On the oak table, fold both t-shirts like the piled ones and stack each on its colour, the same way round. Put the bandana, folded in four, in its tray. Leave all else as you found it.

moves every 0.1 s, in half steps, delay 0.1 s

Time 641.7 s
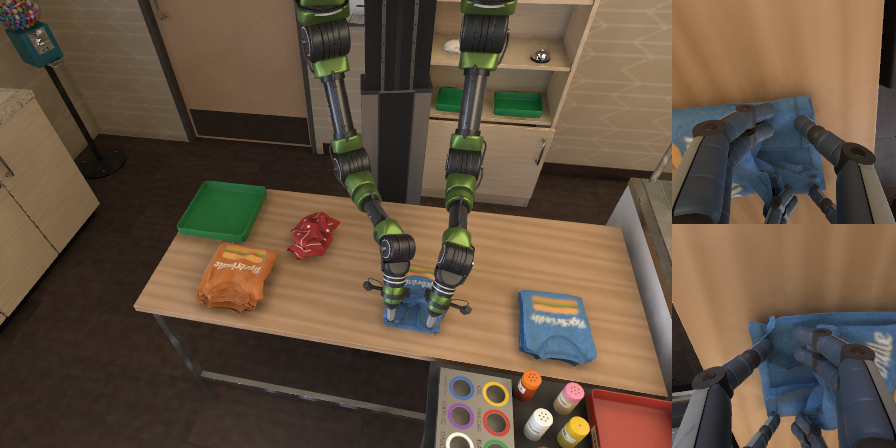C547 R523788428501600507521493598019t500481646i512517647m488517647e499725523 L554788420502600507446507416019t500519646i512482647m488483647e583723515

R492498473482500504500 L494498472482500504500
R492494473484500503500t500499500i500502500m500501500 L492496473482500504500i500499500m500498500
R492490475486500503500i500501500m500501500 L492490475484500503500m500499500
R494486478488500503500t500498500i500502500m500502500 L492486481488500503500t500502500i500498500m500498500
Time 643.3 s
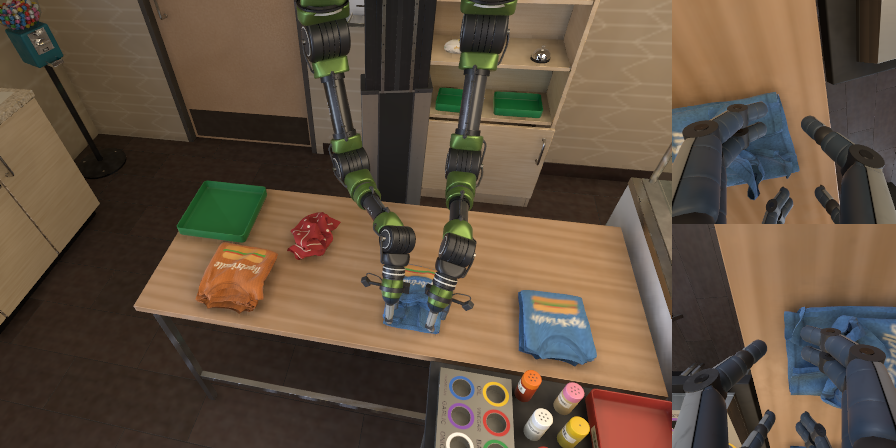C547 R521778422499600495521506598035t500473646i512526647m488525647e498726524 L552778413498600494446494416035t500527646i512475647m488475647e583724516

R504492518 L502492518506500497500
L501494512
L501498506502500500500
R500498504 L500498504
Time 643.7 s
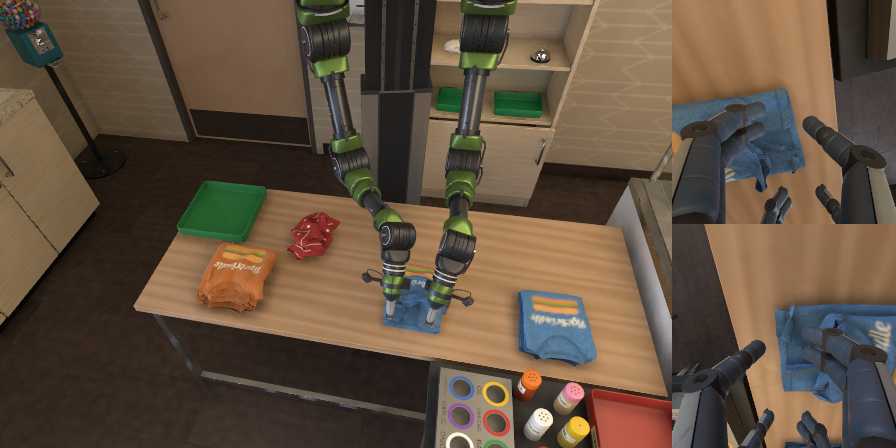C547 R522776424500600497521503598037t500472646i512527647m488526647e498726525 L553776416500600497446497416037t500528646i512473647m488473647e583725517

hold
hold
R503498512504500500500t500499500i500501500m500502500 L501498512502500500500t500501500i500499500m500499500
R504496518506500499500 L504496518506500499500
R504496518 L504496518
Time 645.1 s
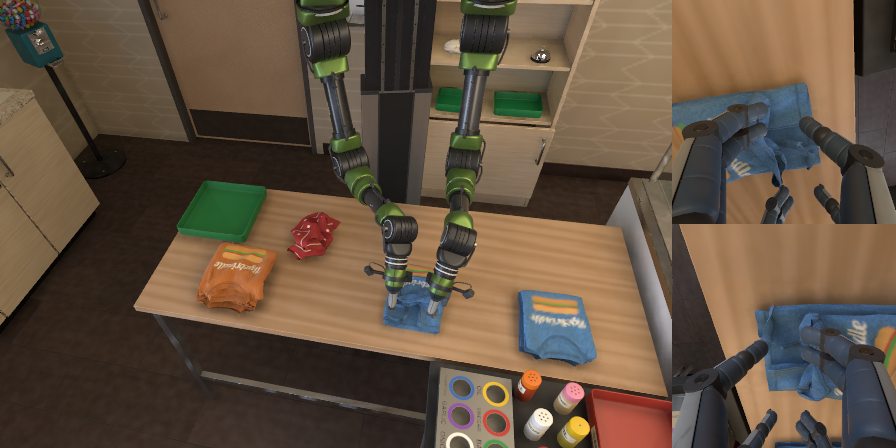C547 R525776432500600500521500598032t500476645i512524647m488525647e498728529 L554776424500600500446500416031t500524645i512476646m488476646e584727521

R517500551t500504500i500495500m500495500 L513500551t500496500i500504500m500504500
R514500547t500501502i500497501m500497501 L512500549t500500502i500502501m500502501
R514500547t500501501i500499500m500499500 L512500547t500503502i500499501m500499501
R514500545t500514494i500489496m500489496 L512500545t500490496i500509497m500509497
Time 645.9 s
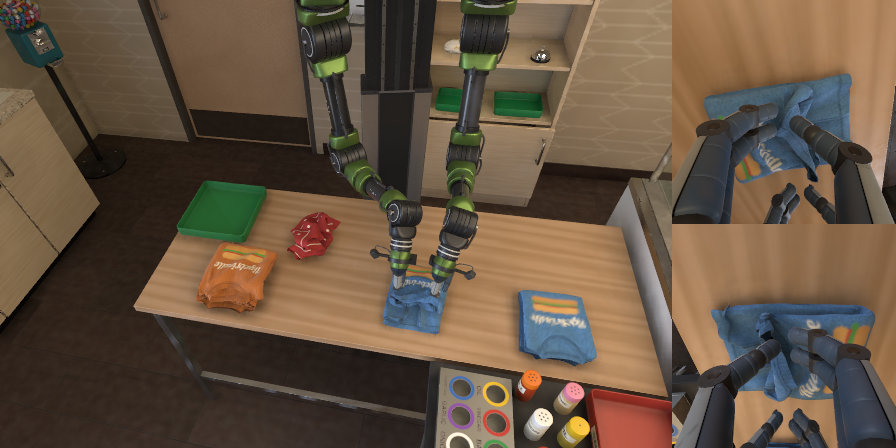C547 R529776446500600500521500598009t500487644i512513646m488514646e496732540 L558776438500600500446500416012t500515645i512485647m488486646e588733535

R510510539t500503501i500496501m500496501 L510510539t500490496i500509497m500509497
R510520539 L510518539t500497500i500503500m500503500
R509526535t500499503i500499502m500499502 L509526537t500498501i500504501m500503501
R507532532t500503501i500496500m500496500 L507532532t500499502i500502501m500502501
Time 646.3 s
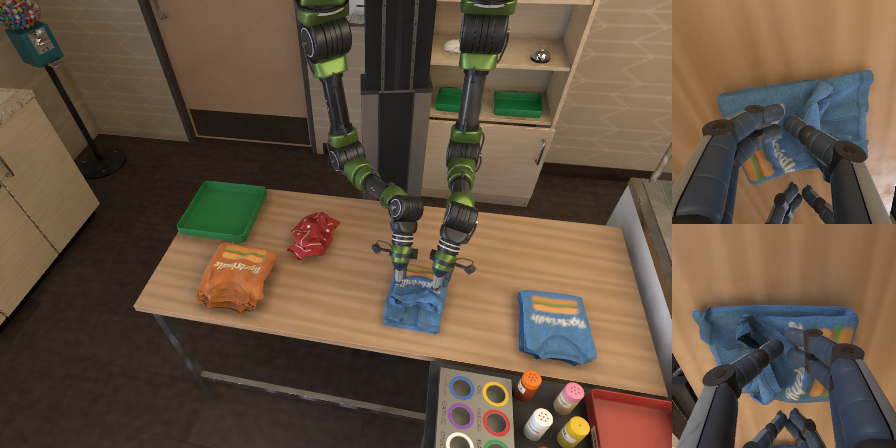C547 R531778452500600500521500598002t500491645i512509647m488510647e495734545 L560778444500600500446500416001t500509644i512491646m488491646e589734541

R506534524t500504500i500495500m500494500 L506534524t500497500i500504500m500504500
R504534518t500507497i500494498m500494498 L504534518t500498499i500502499m500502499
R501534512t500516491i500487494m500487494 L503534510t500491496i500508497m500508497
R501534508t500525484i500479489m500480489 L501532508t500481490i500516493m500515493
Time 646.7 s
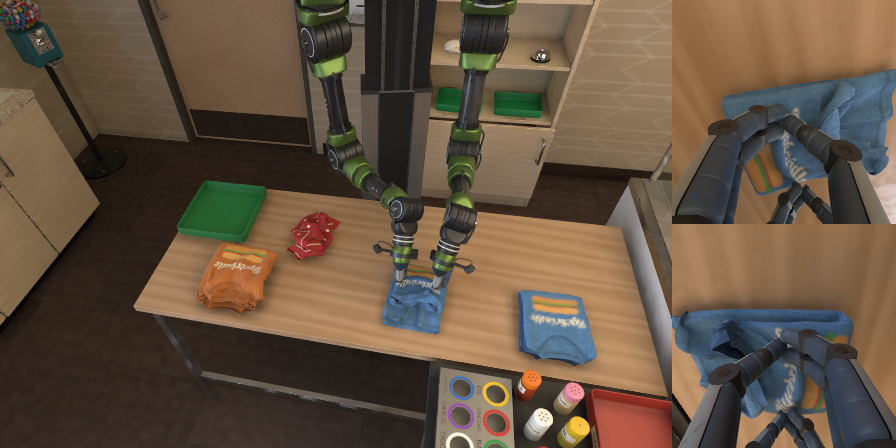C547 R532784456500600500521500598000t500495644i512504646m488505646e494734548 L561784447500600500446500416000t500507645i512494646m488494646e591735546

R500532504t500519489i500484492m500484492 L501532506t500474482i500522487m500521488
R500526504i500485492 L500526504t500476483i500521488m500520488
R500520502t500523484i500480488m500480488 L500520502m500519489
R500512500 L498512498t500481487
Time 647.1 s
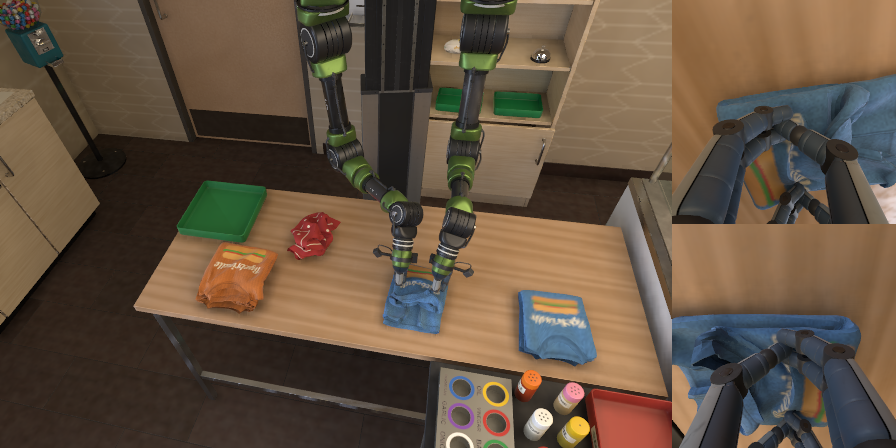C547 R532789456500600500521500598000t500500642i512501645m488502645e494735549 L561789448500600500446500416000t500499640i512500643m488499643e591735547

R497506494 L498506496
R495502488 L495502488i500517490
R494500480t500520486 L494500482
R492500473 L492500475
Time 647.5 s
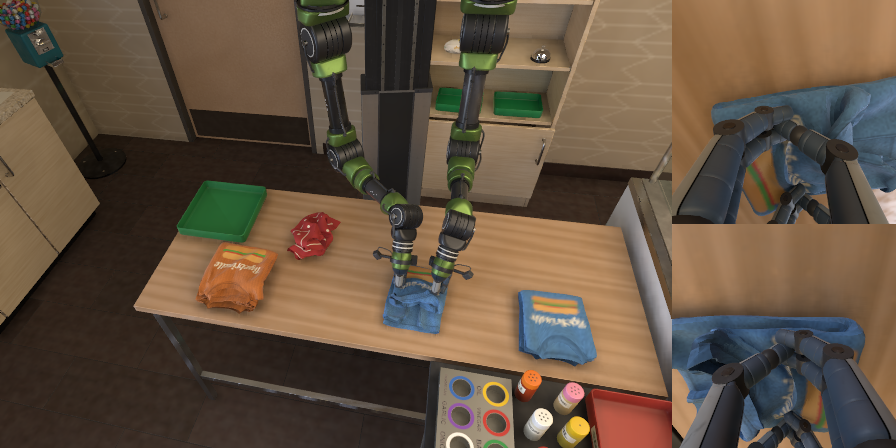C547 R532790455500600500521500598000t500502641i512500644m488500644e494734548 L561790447500600500446500416000t500499640i512500643m488500643e591735546

R489500469 L489500469
R489500465 L489498463
R489498461 L489500461
R488498459 L488498457
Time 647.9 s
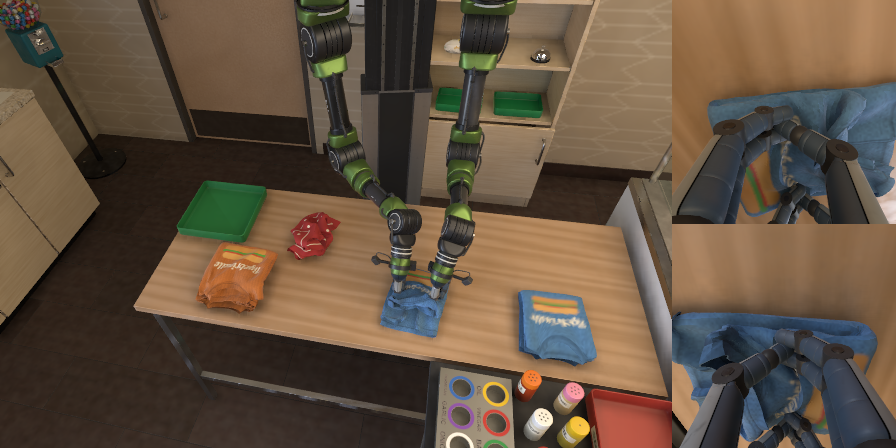C547 R530790450500600500521500598000t500502641i512500644m488500644e495734545 L559790442500600500446500416000t500499640i512500643m488500643e589734541

R488498457 L488498459
R488498459 L488498459
R487498461 L489498461
R489498463 L489500463
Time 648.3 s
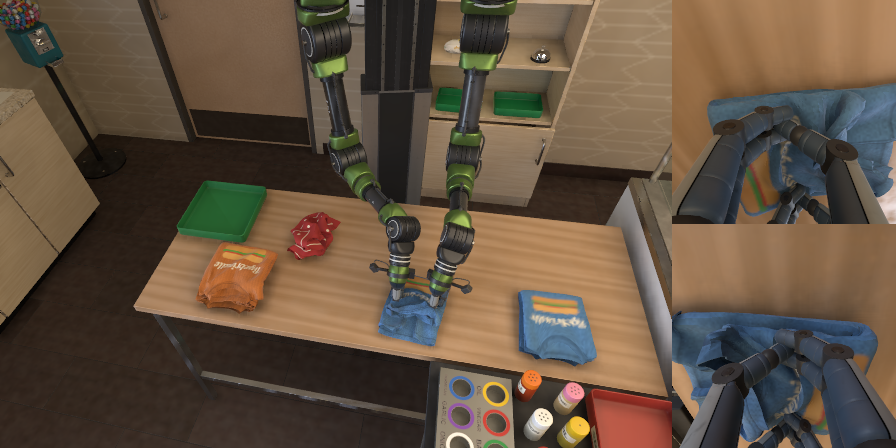C547 R528790443500600500521500598000t500502641i512500644m488500644e496732539 L558790435500600500446500416000t500499640i512500643m488500643e588732534

R489500465 L489498463
R489498465 L489498465
R489500465 L491498465
R489500465 L491500465
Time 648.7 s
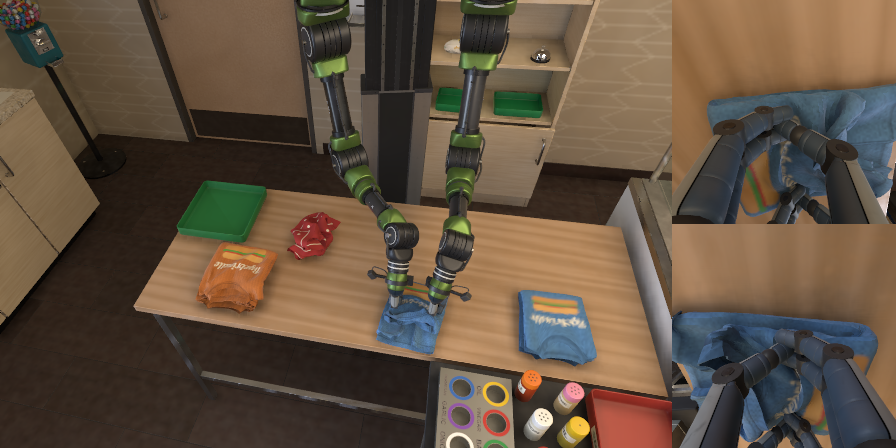C547 R526790436500600500521500598000t500502641i512500644m488500644e497730533 L556790428500600500445500416000t500499640i512500643m488500643e586730527

R489500465 L491500465
R489500465 L491500465
R489498465 L491500465
R489498465 L491498465
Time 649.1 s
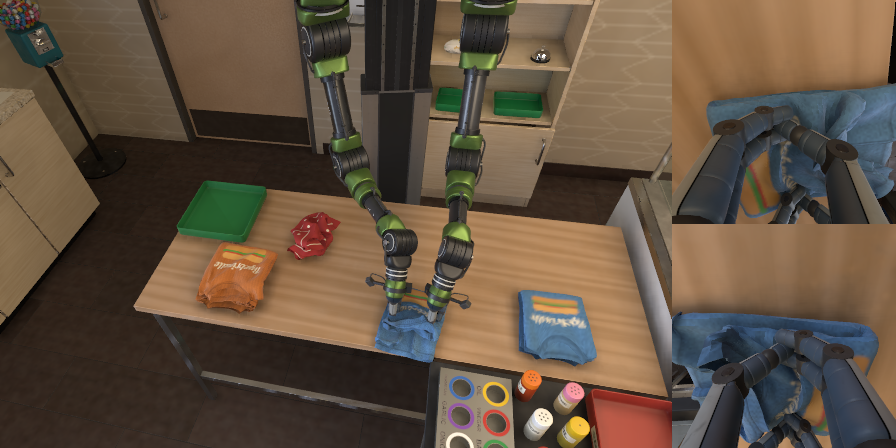C547 R525791431500600500521500598000t500502641i512500644m488500644e498728530 L554790423500600500446500416000t500499640i512500643m488500643e585728522

R489498467 L491500467
R489500469 L491498469
R491498471 L491500471
R492500481 L494498480
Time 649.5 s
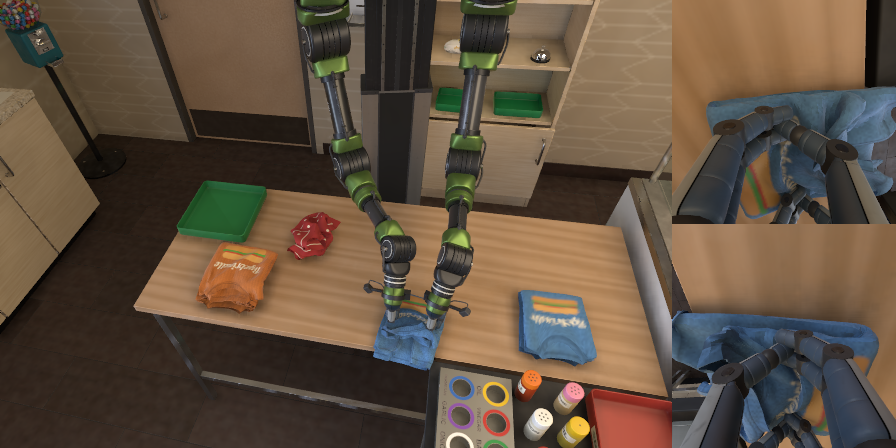C547 R523791425500600500521500598000t500502641i512500644m488500644e499725524 L553791417500600501446500416000t500499640i512500643m488500643e583724515

hold
L498498498
hold
R500498502
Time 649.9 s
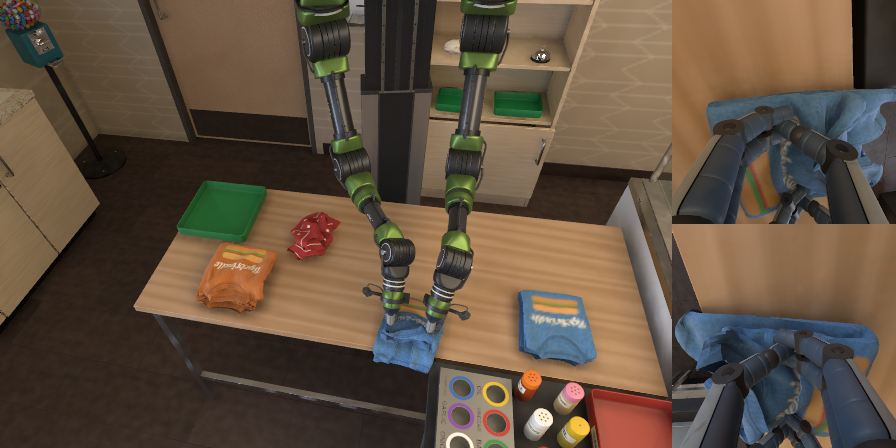C547 R523791423500600500521500598000t500502641i512500644m488500644e499725522 L552791415500600500446500416000t500499640i512500643m488500643e583723514

hold
hold
R497496492 L497496492
R495492484i500482489 L494492482m500517491
R494486478t500513491i500488493m500488493 L494488478t500488493i500511495m500511495
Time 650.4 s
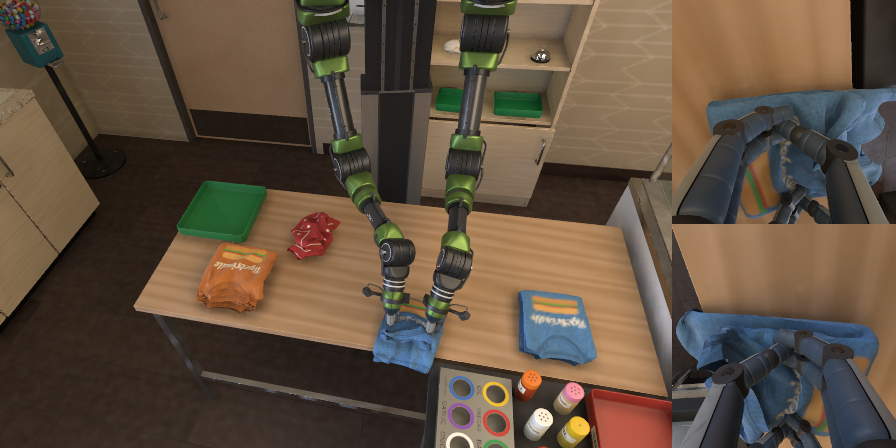C547 R522790422500600500521500598000t500502641i512500644m488500644e499724521 L552790414500600500446500416000t500499640i512500643m488500643e582722512

R494482480t500499500i500500499m500500499 L494482480t500502501i500498500m500499500
R495476486t500486504i500512502m500511502 L497478488t500514505i500488503m500489503
R496470496t500489504i500509502m500508502 L497468494t500512504i500490502m500491502
R498462502t500484504i500512502m500512502 L500462502t500515504i500488502m500488502
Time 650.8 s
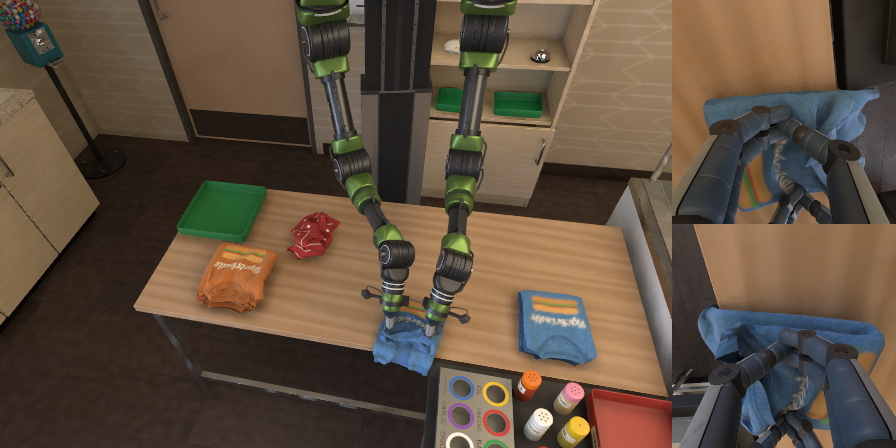C547 R522788420500600500521500598000t500497642i512505645m488505645e499723519 L551788411500600500446500416000t500505643i512494645m488494645e582720510

R499458506t500492502i500506501m500506501 L503458506t500507502i500494501m500494501
R499458508t500492500i500508500m500508500 L503458508t500507501i500493501m500492501
R501462508t500496500i500504500m500504500 L503460508t500504500i500496500m500496500
R501468510t500494500i500506500m500506500 L503468510t500506500i500494500m500494500
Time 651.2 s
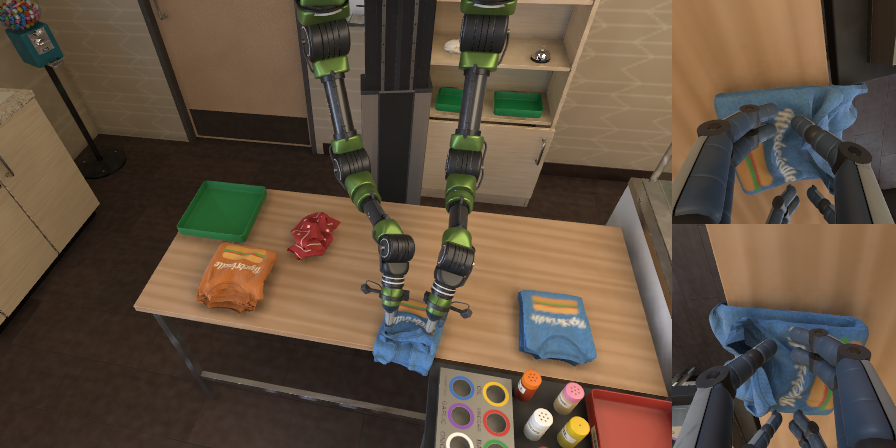C547 R521781420500600500521500598016t500483645i512516646m488516646e499724520 L552781412500600500446500416016t500517646i512484647m488484647e582721511

R503474512 L503474510t500503500i500497500m500497500
R503478514t500495500i500505500m500506500 L503478514t500505500i500495500m500495500
R503480516i500504500 L504480518
R504482520t500496500i500505500m500505500 L504482522t500505500i500495500m500495500
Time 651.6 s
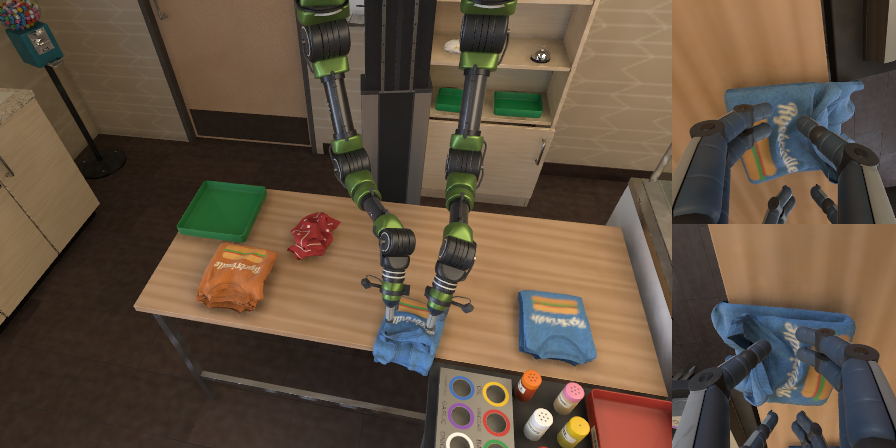C547 R522777422500600500521500598027t500477646i512521646m488522646e499724522 L552777414500600500446500416027t500523646i512479647m488479647e582722513

R504486524t500496500i500504500m500504500 L504484524t500503500
R504488528t500496500i500505500m500504500 L504488526t500504500i500495500m500495500
R504492528t500497500i500503500 L504492528
R504494520
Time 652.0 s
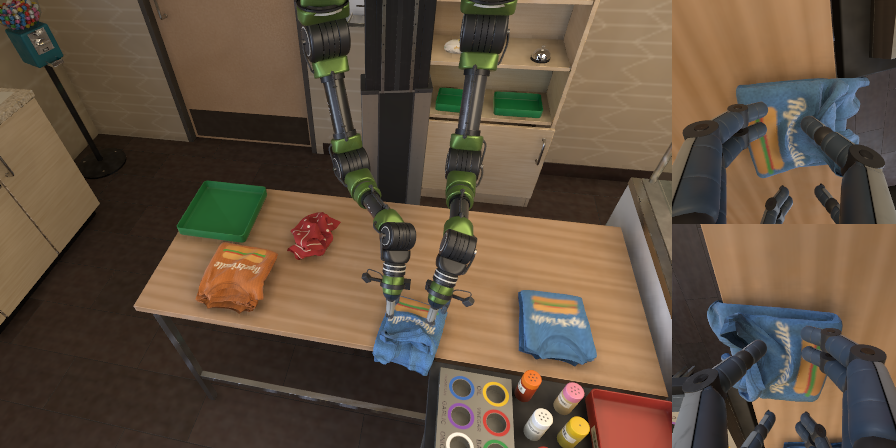C547 R523776425500600500521500598037t500473646i512526647m488526646e498726525 L553775417500600500446500416036t500527646i512474647m488474647e583724516

hold
hold
hold
R500498502
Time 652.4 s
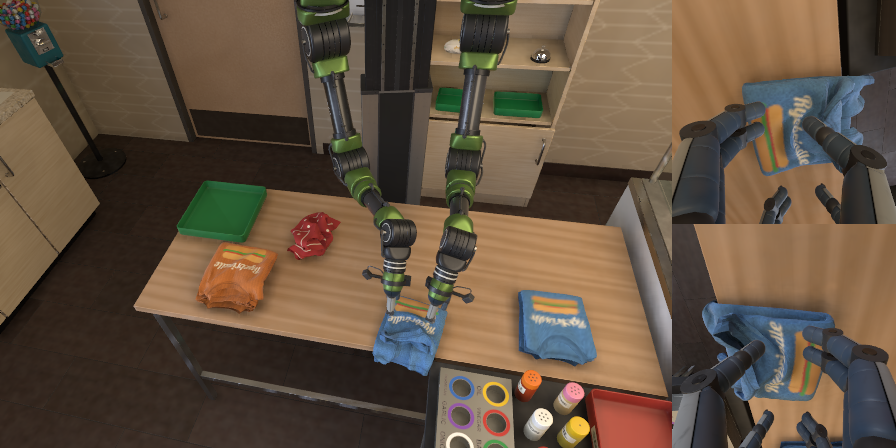C547 R523775427500600500521500598038t500472646i512527647m488527646e498727526 L553775418500600500446500416038t500528646i512473647m488473647e583725517

hold
R502498504t500501500 L500500504t500499500i500501500m500501500
R507506509500506500500t500505499i500497500m500497500 L505506506500506500500t500495499i500503499m500504499
R512516517500512500500t500503500 L509514507500512500500t500498500i500503500m500503500
R516524523500516500500t500506498i500495499m500495499 L513522507500516500500t500494498i500504499m500504499
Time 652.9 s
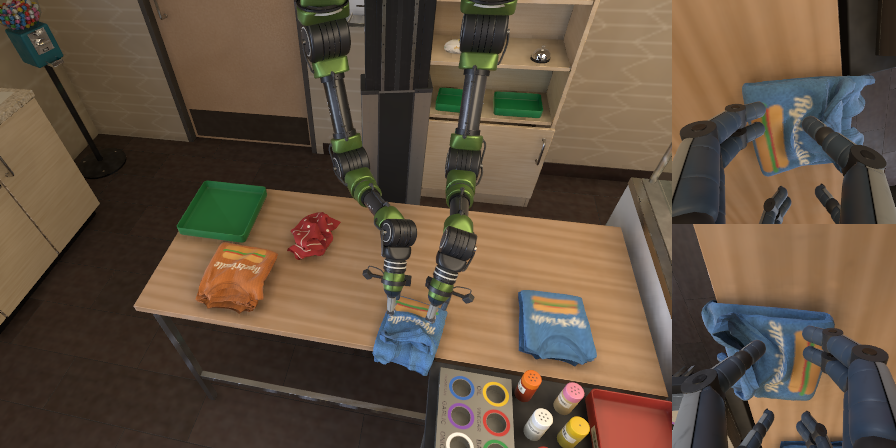C547 R523776427500600500521500598036t500473645i512526647m488526646e498727526 L553776419500600500445500416035t500526646i512474647m488474647e583725517

R516526523500516500500t500501500i500498500m500499500 L513526507500516500500t500499500i500502500m500501500
R516526521500514500500t500503500i500498500m500498500 L511528507500514500500t500497500i500502500m500502500
R514528519500512500500t500498501i500501501m500501501 L509528507500512500500t500502501i500499501m500500501
R509530515500510500500i500500501m500500501 L507528507500510500500i500500501
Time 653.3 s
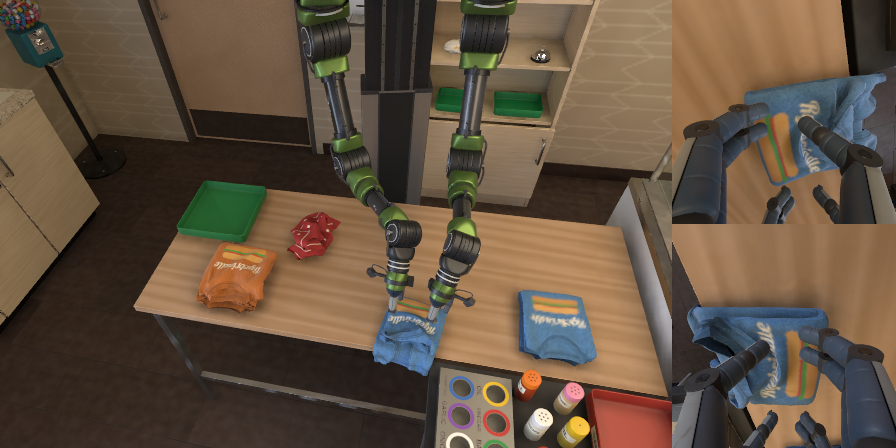C547 R526780430500600500529500596029t500477645i512523646m488523646e499727528 L555780419500600500438500421029t500523645i512477646m488477646e585725518

R505530512500508500500 L505530506t500501500
R503532508 L502532504498504500500i500501500
R500534504i500500499 L500534504
R500534502 L500532502
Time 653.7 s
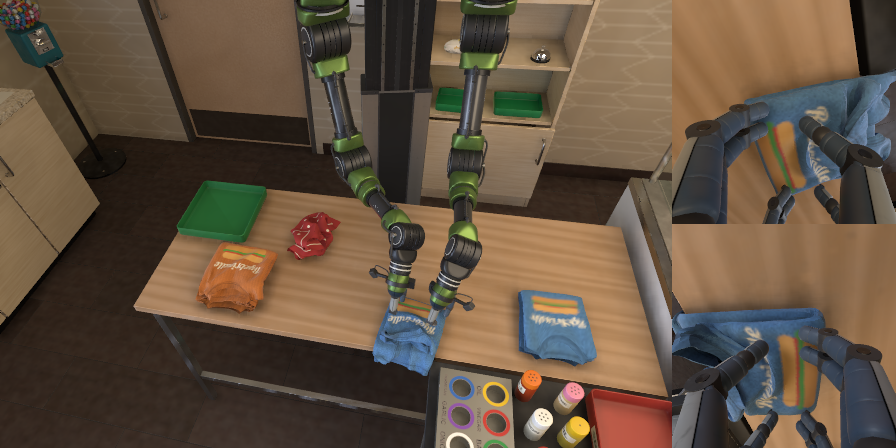C547 R527784432500600500534500594030t500476645i512523647m488523647e500727528 L556785420500600500435500424030t500524645i512477647m488476647e585726518

R500532502 L500532502
R500526502 L500526502
R500520502 L500520502
R500514502 L500514502
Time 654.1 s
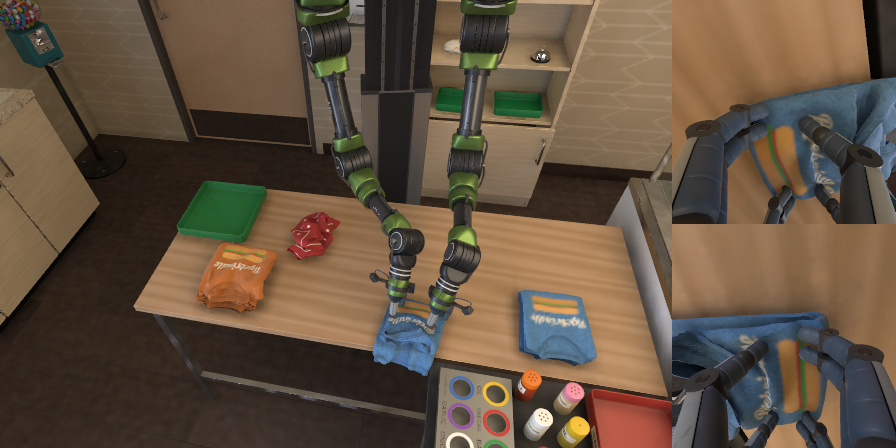C547 R527790432500600500534500594030t500476645i512523646m488523647e500727528 L556790420500600500435500424030t500524645i512477647m488477647e585726518

R500512502 L500512502t500501501
Ri500501501m500500499 Lm500501500
Rt500501500i500501501 Lm500501500
Lm500501499
